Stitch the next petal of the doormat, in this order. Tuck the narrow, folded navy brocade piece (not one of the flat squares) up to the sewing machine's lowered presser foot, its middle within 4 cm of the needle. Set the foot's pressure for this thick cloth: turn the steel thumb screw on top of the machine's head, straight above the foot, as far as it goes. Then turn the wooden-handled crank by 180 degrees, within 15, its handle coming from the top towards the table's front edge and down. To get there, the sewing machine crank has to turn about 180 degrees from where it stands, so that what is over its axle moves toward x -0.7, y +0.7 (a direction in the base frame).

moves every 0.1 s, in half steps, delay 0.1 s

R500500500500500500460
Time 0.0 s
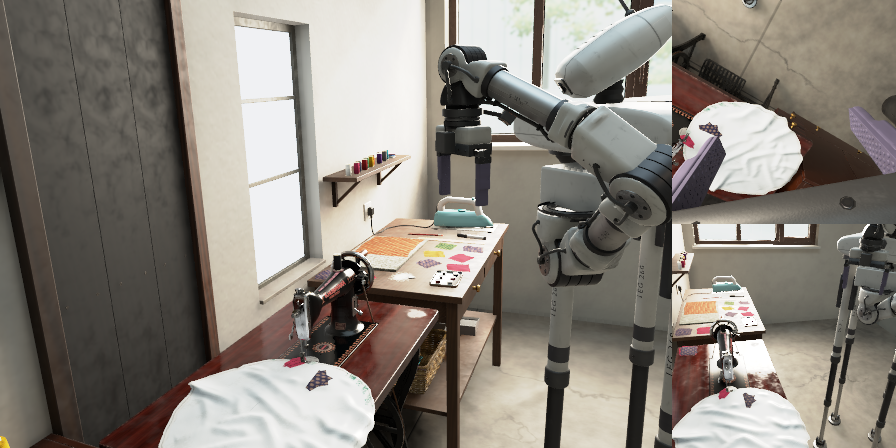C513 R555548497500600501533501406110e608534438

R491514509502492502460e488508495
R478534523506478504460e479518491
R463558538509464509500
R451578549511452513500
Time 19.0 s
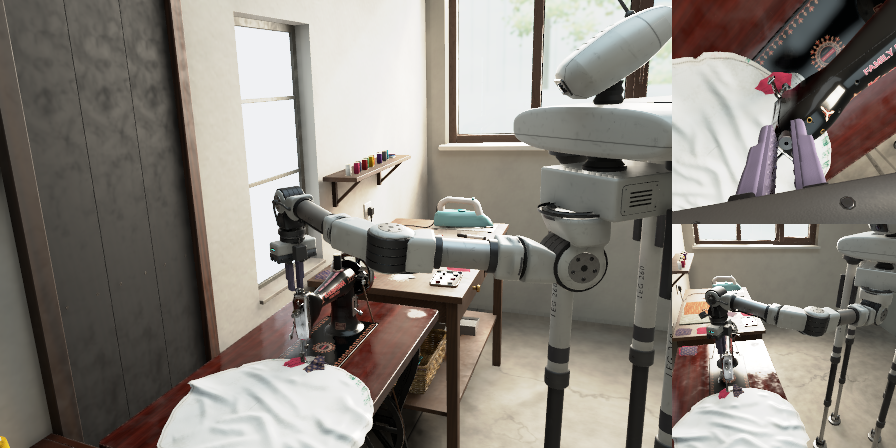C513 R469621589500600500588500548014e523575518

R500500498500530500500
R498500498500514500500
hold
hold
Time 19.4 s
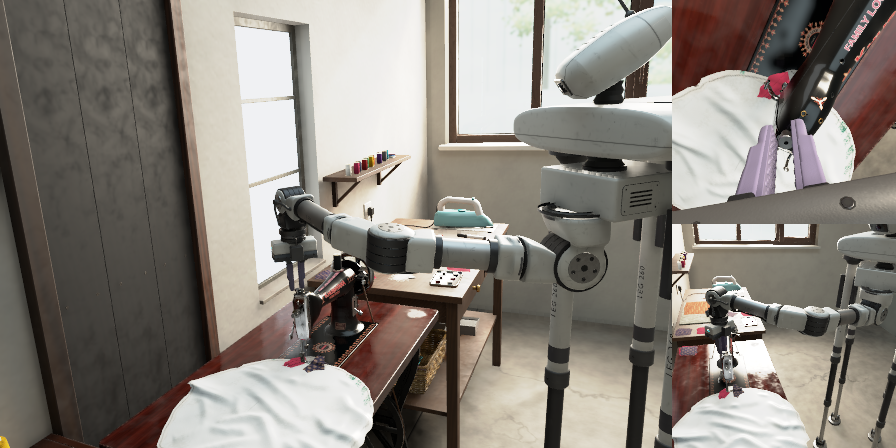C513 R469621589501600500597499525014e523575518

R498500498500500500534
hold
hold
hold
hold
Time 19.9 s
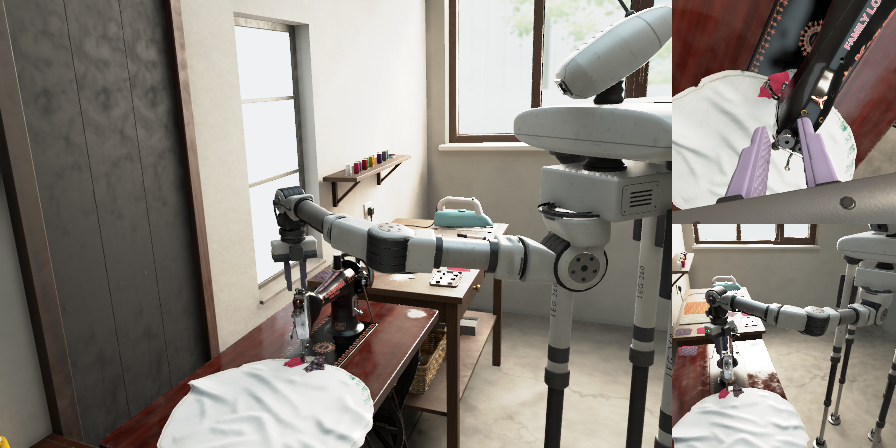C513 R469621589501600500597499525032e523575518

hold
R500498500
R500478500
R502452502500500502500
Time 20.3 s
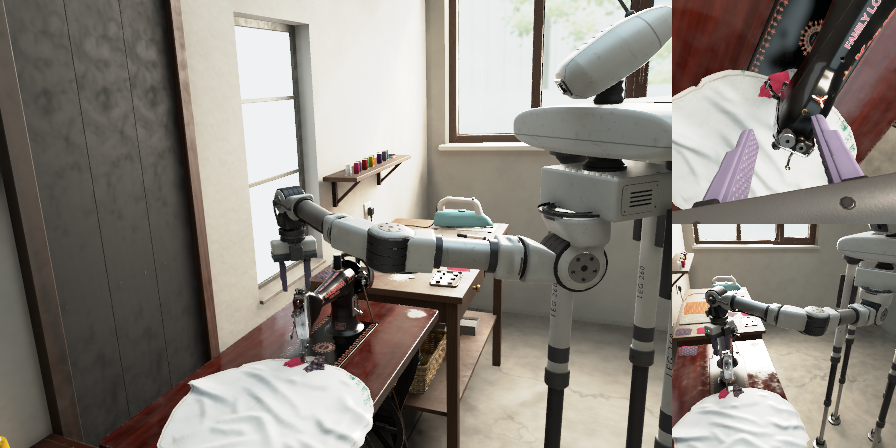C513 R469620589501600500597499525048e523575518

R522444524499506508500
R551452551501516518500
R569468573502524524500e502484498
R579480581502526526500e501492508
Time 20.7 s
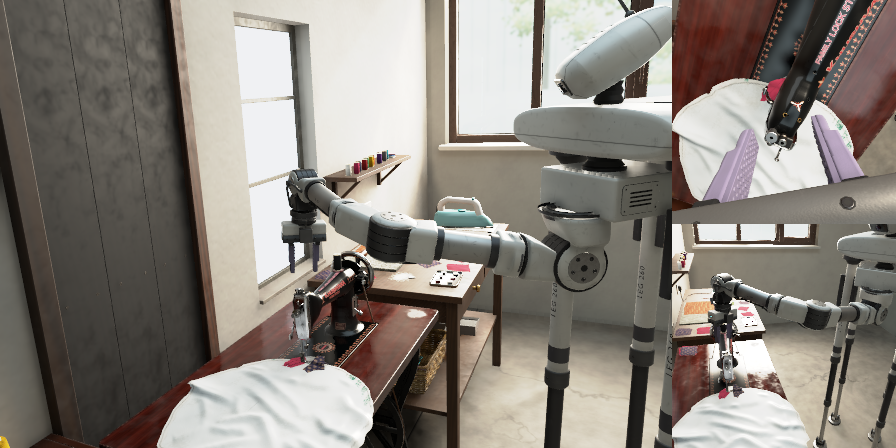C513 R476610596491600501598508517048e524570518

R583488584502526526500
R582488586504526528500
R581488586504526528500
R578490589502526526500
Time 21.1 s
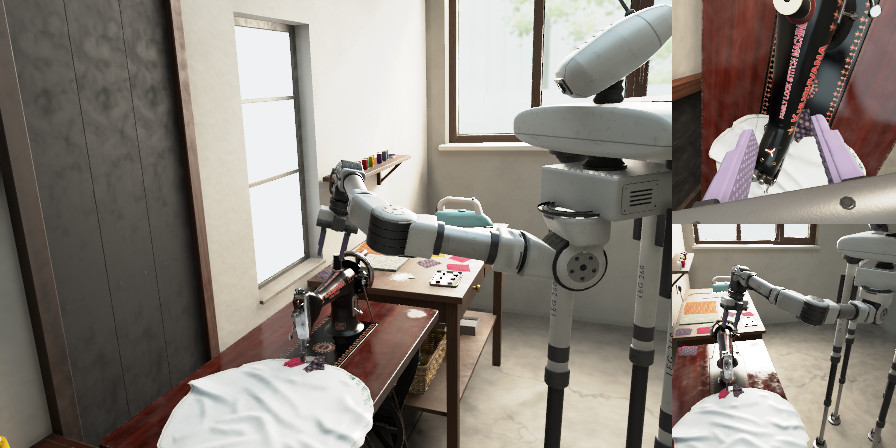C513 R493606614472596506596528499048e524567521

R570494597502526524500
R561498602502524524500
R555504608503522522500
R549508611503520520500
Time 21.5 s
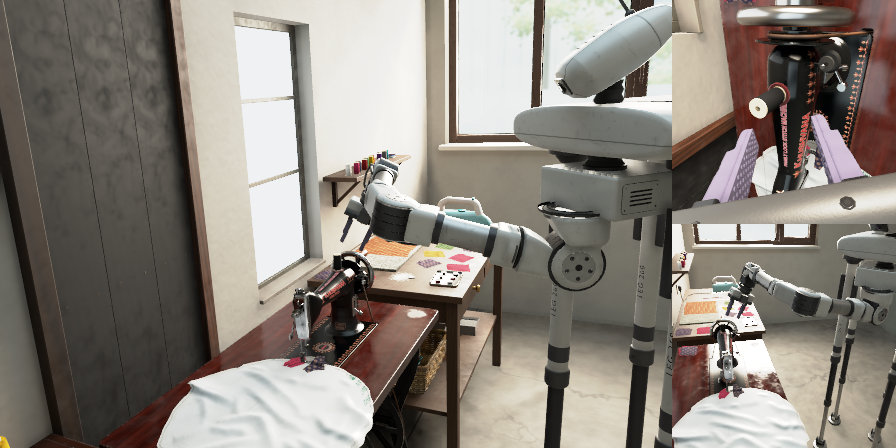C513 R508606635456589514587546483048e527563534

R545510613503520520500
R545510613503520520500
R541516611503518520500
R535526609503516518500
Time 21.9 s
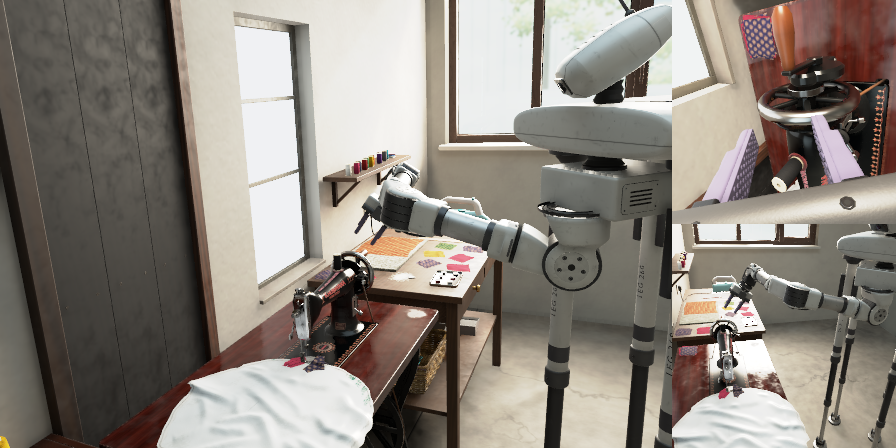C513 R518608659446581523576558471048e535564554

R518548591501512512500
R498568566502506506500
R479574543
R470566528
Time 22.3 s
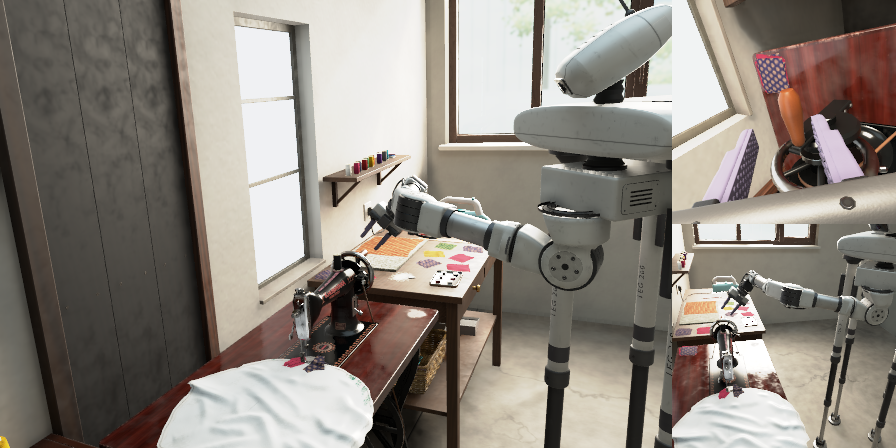C513 R521619676442577527569564467048e544570570

R471550518
R475536512
R484520507
hold
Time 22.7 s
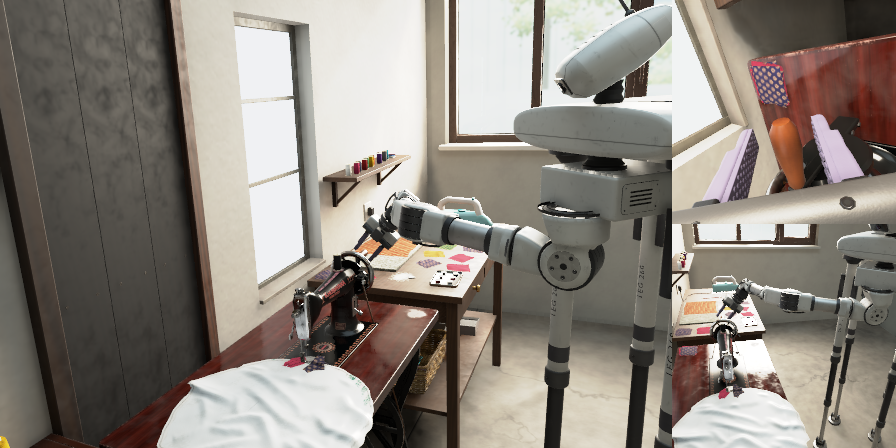C513 R515629680442577527569564467048e546577574

hold
R500502498500502500472
R500502498
hold
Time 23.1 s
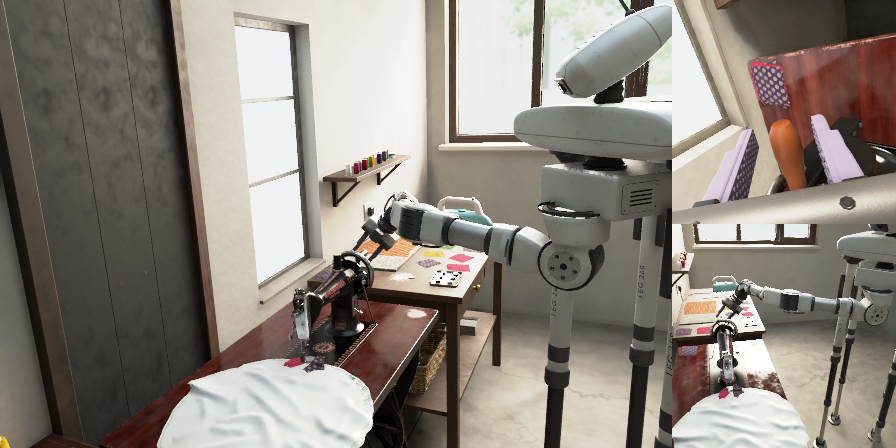C513 R515629680442577528569564467048e546577574

R504500498
R514502493
R525504488
R537514482
